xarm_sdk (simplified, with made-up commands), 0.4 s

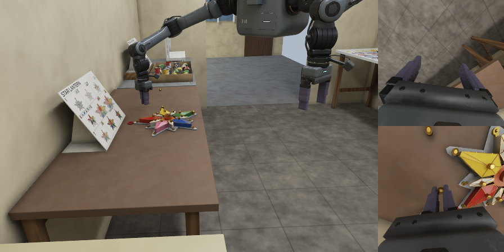R 488 -425 75, 0 0 -100, -21 98 0, 15. L 300 450 244, 0 0 -100, 100 0 0, 94. Base. Camera 1136 923 545, -53 -75 -39, -81 58 -4
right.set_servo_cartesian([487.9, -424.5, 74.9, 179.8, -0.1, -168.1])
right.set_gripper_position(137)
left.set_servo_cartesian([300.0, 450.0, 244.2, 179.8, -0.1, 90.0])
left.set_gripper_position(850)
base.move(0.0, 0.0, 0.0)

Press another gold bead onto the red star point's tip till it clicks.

right.set_servo_cartesian([568.7, -352.7, 64.4, 179.8, 0.3, -208.2])
right.set_gripper_position(1)
left.set_servo_cartesian([300.1, 450.1, 244.2, 179.8, 0.0, 90.0])
base.move(0.1, 0.2, 0.0)
